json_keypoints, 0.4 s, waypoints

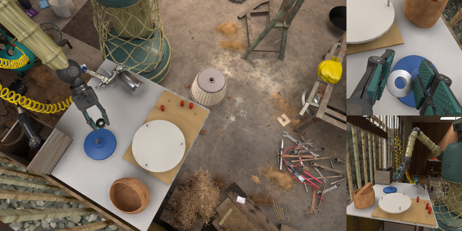R 862 -13 134, 61 33 -72, 47 -88 -1, 41. Base. Camera 1184 279 1054, -35 1 -94, 2 100 0
{"arm": {"points": [788.6, -52.2, 220.6, 847.2, 14.1, 134.0, 875.8, -39.5, 133.7]}, "base": [0.0, 0.0, 0.000]}

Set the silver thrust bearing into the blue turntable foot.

{"arm": {"points": [811.5, -76.6, 206.4, 882.7, -27.0, 119.7, 898.6, -75.8, 120.0]}, "base": [-0.1, 0.0, 0.000]}
